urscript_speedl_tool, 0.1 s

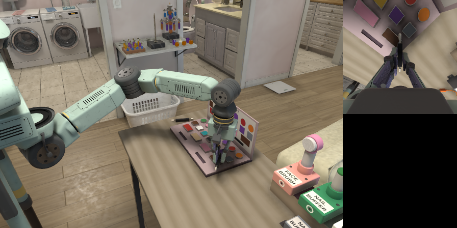R 149 579 663, 0 100 0, 92 0 -40, 10. Base. Camera 1492, -2 52 85, 100 3 0

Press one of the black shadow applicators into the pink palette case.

speedl(in_tool([0.036, -0.070, -0.003, 0.00, -0.01, -0.71]), a=5)
rq_move(254)
set_base([0.000, 0.000, 0.00])
